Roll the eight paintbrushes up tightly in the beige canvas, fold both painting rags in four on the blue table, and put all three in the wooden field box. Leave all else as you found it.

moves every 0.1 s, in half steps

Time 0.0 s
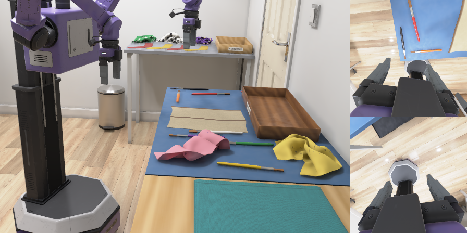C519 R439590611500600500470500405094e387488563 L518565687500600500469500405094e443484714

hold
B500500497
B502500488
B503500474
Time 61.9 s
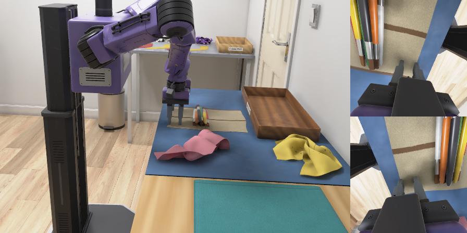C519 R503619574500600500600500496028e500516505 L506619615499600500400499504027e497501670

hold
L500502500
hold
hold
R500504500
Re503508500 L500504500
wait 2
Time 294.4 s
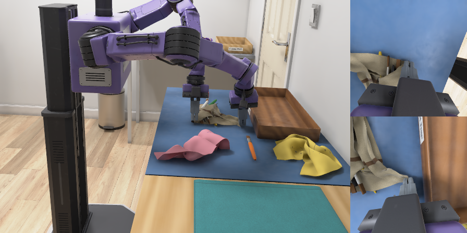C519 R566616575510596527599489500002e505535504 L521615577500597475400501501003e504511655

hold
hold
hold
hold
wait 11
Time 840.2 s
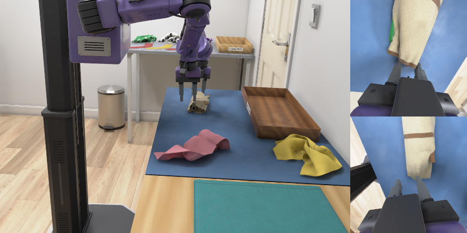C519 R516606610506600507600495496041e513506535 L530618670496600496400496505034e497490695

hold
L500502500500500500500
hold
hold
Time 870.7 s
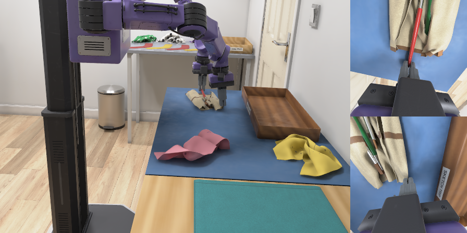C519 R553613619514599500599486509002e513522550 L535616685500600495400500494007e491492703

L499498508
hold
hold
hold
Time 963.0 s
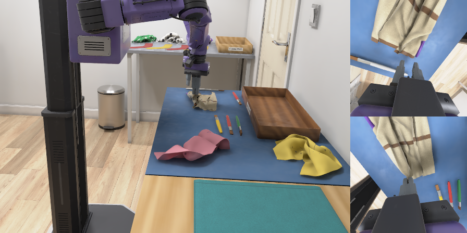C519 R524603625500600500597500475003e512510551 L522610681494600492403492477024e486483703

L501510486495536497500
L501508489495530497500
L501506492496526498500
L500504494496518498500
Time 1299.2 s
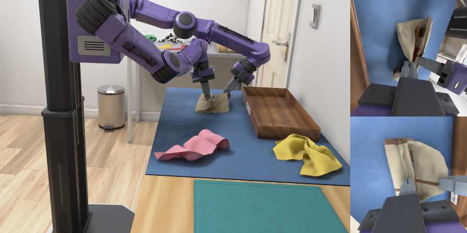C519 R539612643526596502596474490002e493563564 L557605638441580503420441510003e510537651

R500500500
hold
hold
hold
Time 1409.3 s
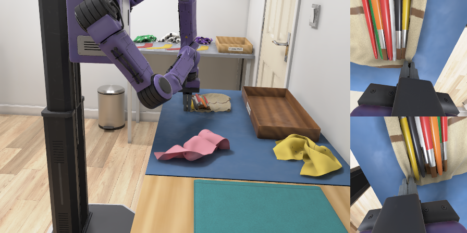C519 R516619615503600503600498494004e486577536 L517618668499600500400499507002e502483647

R503502500 L503504500
hold
hold
R502500499500500500505 L501504502500500500505
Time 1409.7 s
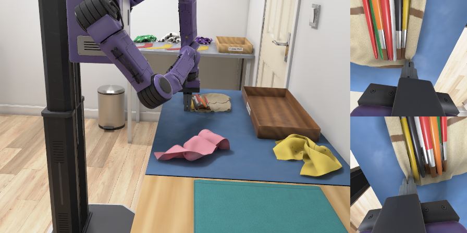C519 R516619615503600503600498494004e486577536 L517618668499600500400499507002e502484647

hold
hold
hold
hold
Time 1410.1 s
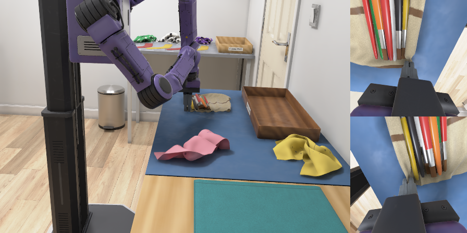C519 R516618615503600503600498494004e486577535 L517618668499600500400499507002e502484647

R501502502
hold
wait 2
R500498500 L501502502
R501496502 L500498500
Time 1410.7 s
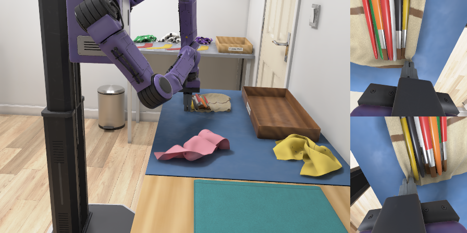C519 R516618615503600503600498494004e486577536 L517618668499600500400499507002e502484647

R503492500500498500500 L500494500500498500500
R503486500500496500500 L499490498
R503482500e503498503 L497484500500496500500
R506480500500496497500e503498503 L497482500502494499500
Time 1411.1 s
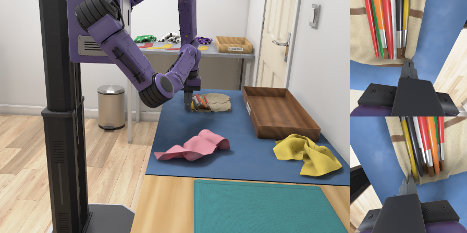C519 R517616615503600503600498496004e487576535 L517616668499600500400499505002e501482646

R506480500500494497500e504496505 L497480500e489482496
R507480502e507494502 L499480498500494500500e490482501
R508480501499496498500e508492503 L502482499e490484504
R508482501 L503482500500496500500e490486501
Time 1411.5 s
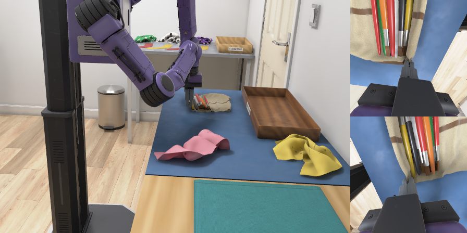C519 R518613615504600503600496499004e487575536 L517613668499600500400499502002e499479646

R508482501500496500500 L503482500500496500500e490486498
R510482499 L506482500e489488496
R511482501 L508482501500496500500e490490495
R511482501500498500500 L510482499e490490495
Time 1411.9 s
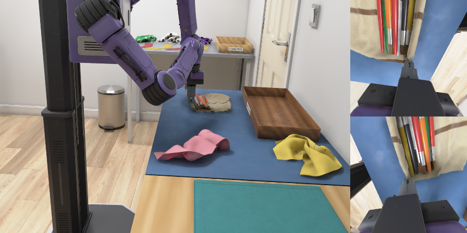C519 R520610615504600504600496500004e489574537 L518610668499600500400499500002e498477645

R514482501 L513482499500496500500e492490494
R514482501 L516484500500496500500e492492494
R514484501500498500500 L516486500e493494495
R511486501 L514486501500496500500e495494497
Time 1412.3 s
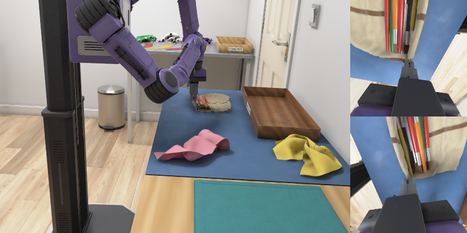C519 R522607616504600503600496501004e491573537 L520607668499600500400499498002e496476644

R508490501500498500500 L511488501
R507494499 L508492501
R504496499
hold
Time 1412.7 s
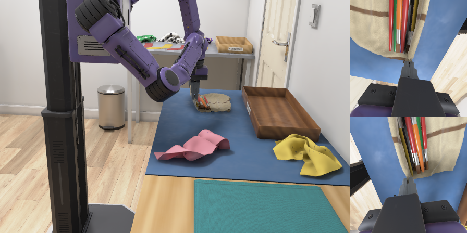C519 R523606616504600503600496502004e492572538 L521606668499600500400499497002e496475643

hold
R500500500 L500500500
hold
hold
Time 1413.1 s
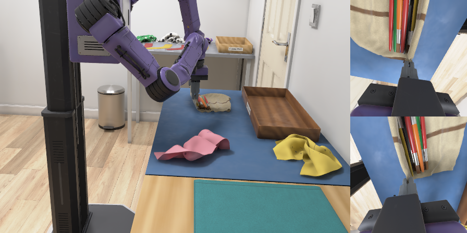C519 R523606616504600503600496502004e492572538 L522606668499600500400499497002e496475643

hold
hold
hold
hold
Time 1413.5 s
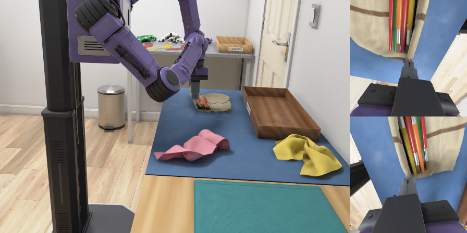C519 R523606616504600503600496502004e492572538 L522606668499600500400499497002e496475643

hold
hold
hold
hold
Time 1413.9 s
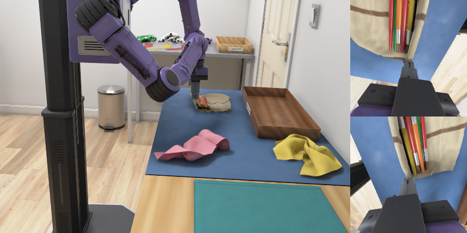C519 R523606616504600503600496502004e492572538 L522606668499600500400499497002e496475643

hold
hold
hold
R503500500 L503498500
R504498499 L503496500
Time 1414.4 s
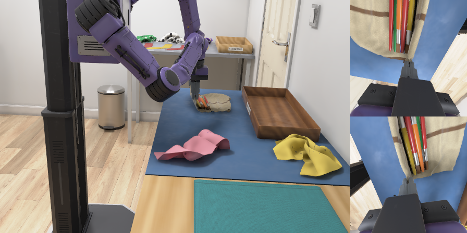C519 R523606616504600503600496502004e492572538 L522606668499600500400499497002e496475643

R508496501 L508494501
R513492499502498499500 L510492499e497496503
R517492501 L516490500e497496505
R521490500 L518490500e498496507
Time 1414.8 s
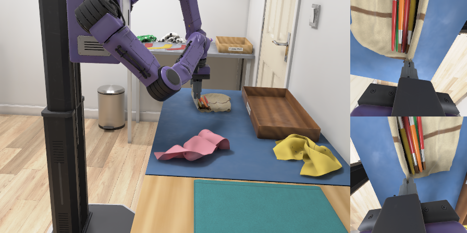C519 R526605616504600504600496503004e492571538 L524605668499600500400499497002e495475643

R523492502 L521492500
R524494500503500500500 L521494500
R524498500 L521496500
R523498499e501498507 L521498500
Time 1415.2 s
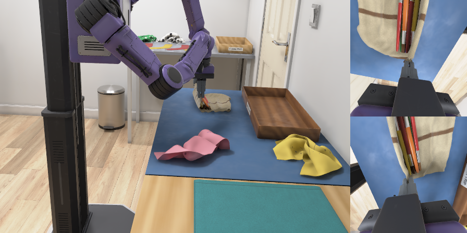C519 R530604616504600505600496503004e494570539 L527604668499600500400499497002e495475643

R523500499 L523500502
R523504502 L524504500
R523508502 L524508500
R523508502 L524510500
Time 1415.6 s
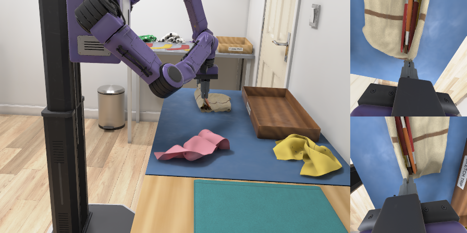C519 R533605616504600505600496503004e494569540 L531604668499600500400499497002e497477642

R523508499 L524510500
R521508500 L523510502
R520510499e499500508 L521510500
R518512500e498502510 L520512501
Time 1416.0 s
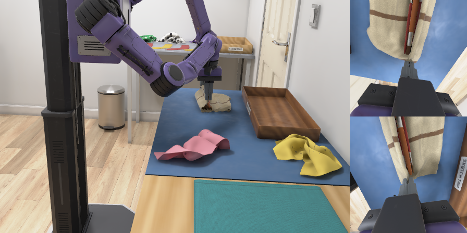C519 R537606616504600505600496503004e495568541 L535606668499600500400499497002e499480641

R518514500 L518514500
R518516500 L518516500
R517514498 L516516500
R513514499 L513514499
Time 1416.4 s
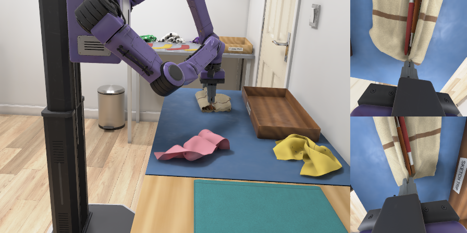C519 R540609616504600505600496503004e495568542 L538609668499600500400499497002e501484641

R508510501 L508510501
R506506500 L506506500
hold
hold
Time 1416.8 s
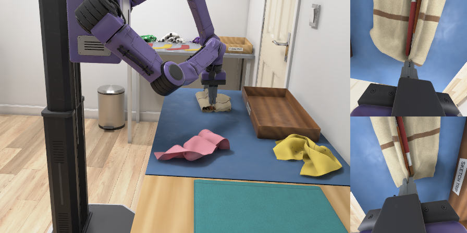C519 R541610616504600505600496503004e495568543 L539610668499600500400499497002e502485641

hold
hold
R503504500 L503504500
R506508500 L507506499
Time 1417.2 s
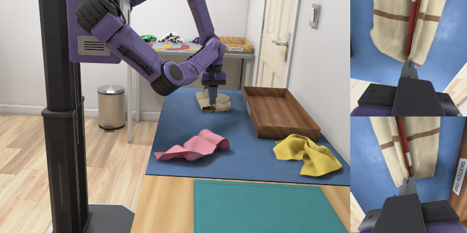C519 R541610616504600505600496503004e495568543 L539610668499600500400499497002e502485641

R511510501 L511510501
R514512501 L514512501
R516514500 L516514500
R516514500e498502510 L516514500
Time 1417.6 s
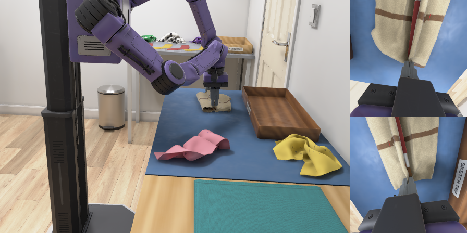C519 R544612616504600505600496503004e495567544 L542612669499600500400499497002e503488642

R516512500 L514512498
R513510499500500500510 L513510499500500500510
R510506499499500498505 L511506501500500500508
R508504501500500500504 L508504501500500500510
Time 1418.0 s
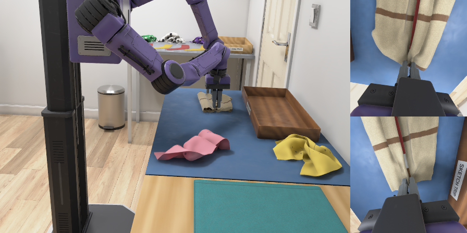C519 R546614616504600505600496503008e495567545 L544614669499600500400499497010e504490642

R508502501 L508502501
R508500501 L508502501
hold
hold
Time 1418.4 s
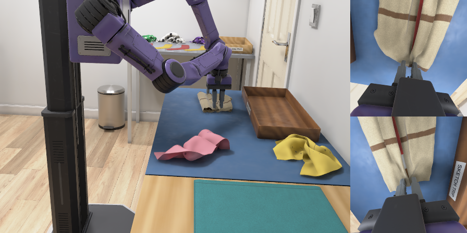C519 R547614616503600505600496503018e496567546 L545614669499600500400499497018e505491642

R500500500
hold
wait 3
R500496500500500497500 L503494500500500503500
R501490502499500493503 L504488499500500506503
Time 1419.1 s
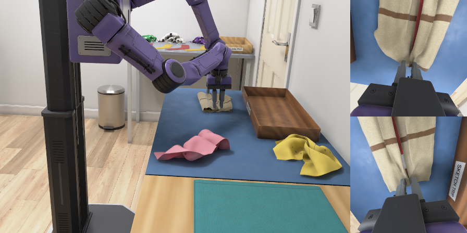C519 R547614616504600505600496503018e496567546 L545614669498600500400498497019e505491641

R503478503499500487500 L511478498502500511500
R502470506500500484500 L517470496502500517500
R502466506499500480500e498504491 L524468495501500523500e506520492
R501468510500500479500 L529470491498500525500
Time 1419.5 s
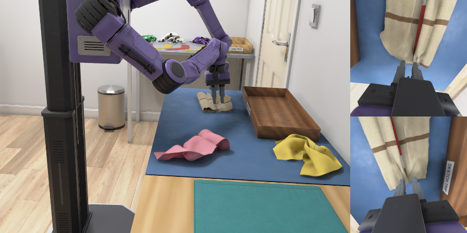C519 R548609617514599505599486503021e496566544 L548609668488599500401488497021e505493639

R496472517503500479500 L535476488495498528500
R490474522504500480503 L539482484492498528503
R484478524507498481500 L541486480491496526500e527560525
R480482528507498481500 L541490475491496526500e523576514
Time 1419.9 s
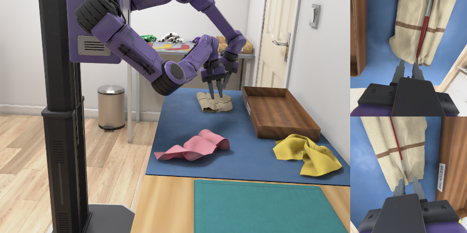C519 R546605621526596508597474503024e495568543 L555606665473596496404473497024e508500642

R481486530507498483500 L536494468490496525500e518582508
R482490534505498485500 L532496464490498522500e512580508
R486492536505498490500 L524498461492498515500e511564506
R487496537505498493500 L520500459495498510500e503546500
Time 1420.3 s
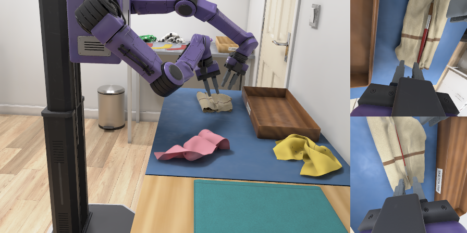C519 R543603626533594511594466503024e494569543 L560605659461592491408461497024e511513644

R492496539506498498500 L517500456497498505500
R493496541506498498500e498496525 L515500453497500503500
R494498539e498498528 L512500453497500503500
R495498536504498499500e498498525 L507500457497498503500
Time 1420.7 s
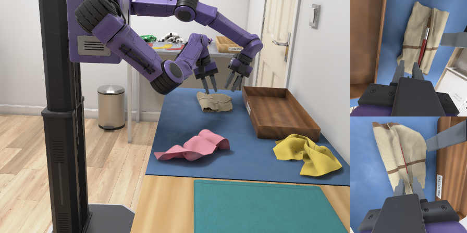C519 R542603633534593514594465503024e494568547 L563605652459591489409459497024e511519643

R497498530e499496520 L504500465497498503500
R497498521 L502500475
R499500511502500499500
hold
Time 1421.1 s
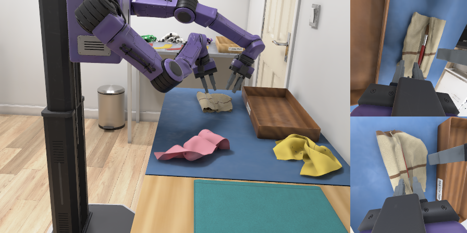C519 R541603636534593516594465503024e494567550 L563605648459590488409458497024e511520643

hold
hold
L498498507500500497500
L495496515500500494500
L484494527502500490500
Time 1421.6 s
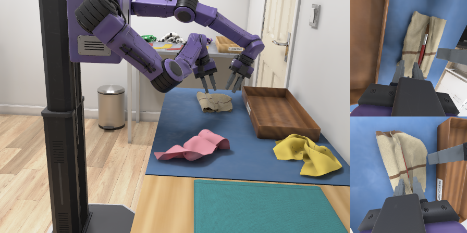C519 R541603637535592516593465502024e494567550 L563605649460591488409459497024e511519642

L476494534502502487500
L478496530
Le496472498
L494498508502500499500e502480511
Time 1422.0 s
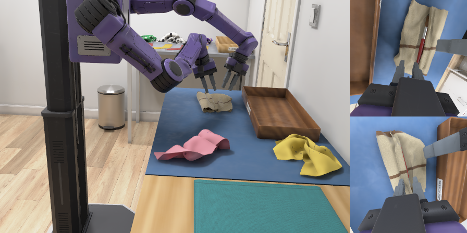C519 R541602636535592516593465502024e494567550 L560605653465593489407464497024e509512638

L488498513502500496500e498468507
L473498524502500493497e490456495
L458496531504500489500
L452496534504502489500
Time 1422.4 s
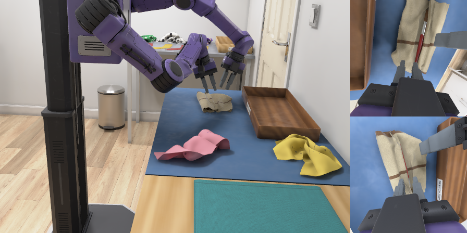C519 R542603637535593516594465502024e494568550 L556605656468594490405468497021e508505638

L449498533502502487500e481448485
L451500532502502487500e482444497
L448502529504500486500e482440507
L449502523504500486500e482442513
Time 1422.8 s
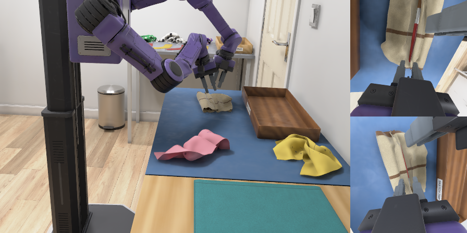C519 R541603636535592516593465502024e494567550 L548605662476597492403475497021e505496637

L456502517504502489500e484454509
L468502509503502492500e488468505
L481502506e493484501
L491502502500500497500e496492498
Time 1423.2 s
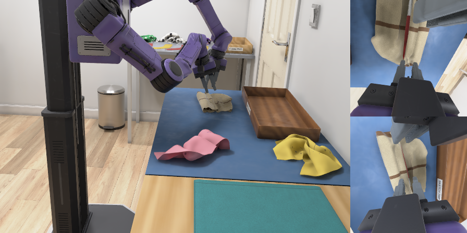C519 R541602637535592516593465502024e494567550 L542605664481598493402481498021e503489638

R500500500 Le499498498
hold
hold
hold
L497502503
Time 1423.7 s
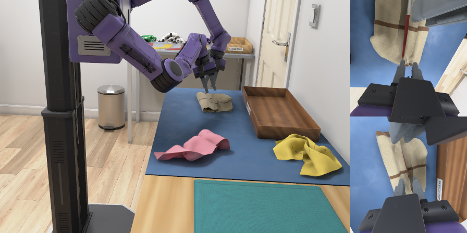C519 R541602637535592516593465502024e494567550 L541605664482598493402482497021e503489638

L495506507502500499497
L492510512
L490514516503500497500
L490518516503500497500
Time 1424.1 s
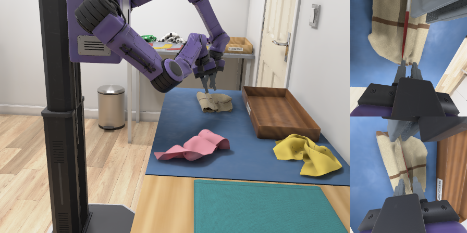C519 R541602637535592516593465502024e494567550 L540607666483598494402482497018e503490638

L489522515503500497500
L491524514503500497500
L491524511
L492526509503500497500
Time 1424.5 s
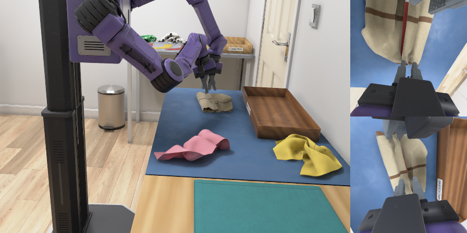C519 R541602637535592516593465502024e494567550 L538610668484599496401484497018e504491639

L494526508
L497522505
L500516503500500497500
L500510500
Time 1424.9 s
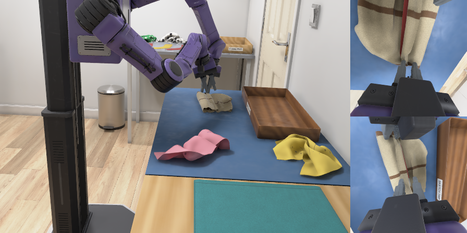C519 R541602637535592516593465502024e494567550 L538614669485599497401485497018e505493640

L497506500502500499497
hold
L500500500
hold
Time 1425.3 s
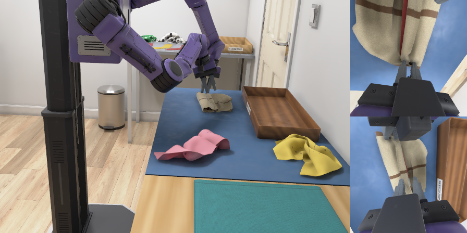C519 R541602637535592516593465502024e494567550 L537615669485599497401485497015e505494640

hold
hold
L500500500500500500503
hold
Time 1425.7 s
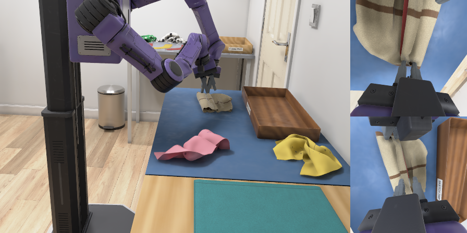C519 R541602637535592516593465502024e494567550 L538615669485599497401485497018e505494640

L499500498500500500497
hold
hold
L500498500
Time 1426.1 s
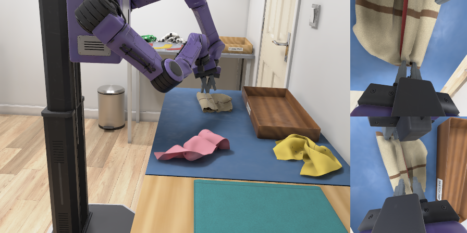C519 R541602637535592516593465502024e494567550 L538615669485599497401485497015e505494640

L500498500500500500496
hold
L500500500500500500497
hold
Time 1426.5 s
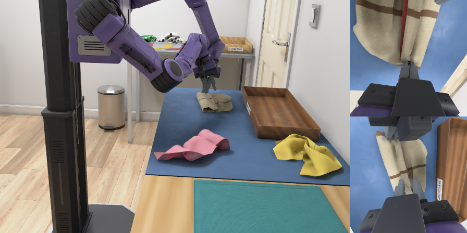C519 R541602637535592516593465502024e494567550 L538615669485599497401485497006e505494640

hold
hold
L500500500500500500497
hold
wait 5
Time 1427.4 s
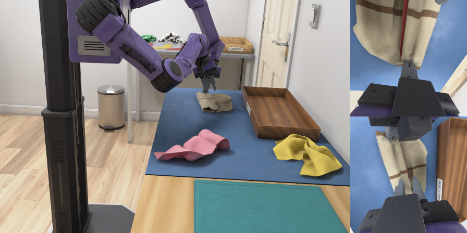C519 R541602637535592516593465502024e494567550 L538615669485599497401485497002e505494640

hold
hold
L500496500498500501500
L503492500500500503500
L507488502500500506500
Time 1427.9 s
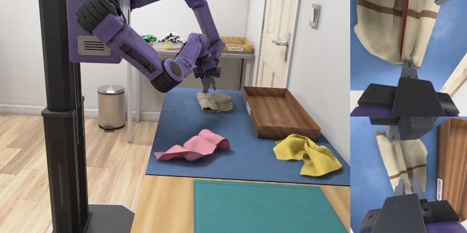C519 R541602637535592516593465502024e494567550 L538614669485599497401484497002e505494640

L510484502499500508500
L513484502501500510500
L515482502501500510500
L518484503499500511500
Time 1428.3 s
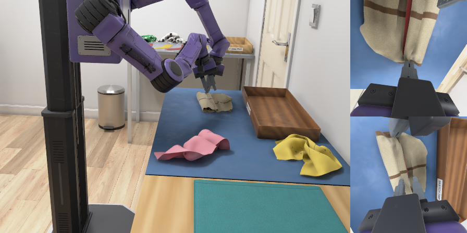C519 R541602637535592516593465502024e494567550 L540612670479598497402479497002e506495639

L520486504498500510500
L522490504498500510500
L521492506499500508500
L521494503501500510500
